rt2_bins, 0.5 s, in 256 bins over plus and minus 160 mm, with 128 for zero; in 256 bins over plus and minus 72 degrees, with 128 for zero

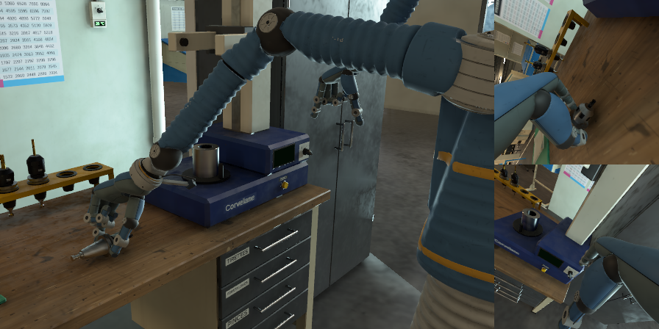R 618 -213 307, 0 0 -100, 100 0 0, 108, tips 27 -18 196, 27 162 199, 10 70 121, -18 64 109. L 849 568 38, 0 47 -88, -100 1 0, 35, tips 26 -31 198, 27 -114 200, 11 -71 110, -19 -66 98. Camera -203 1181 636, 63 -71 -31, -75 -66 1

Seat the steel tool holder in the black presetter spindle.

0 122 127 119 134 118 123 113 128 140 129 128 112 130 128 128 128 128 128 128 129 127 154 122 127 129 225 130 111 124 131 145 124 128 128 123 128 126 123
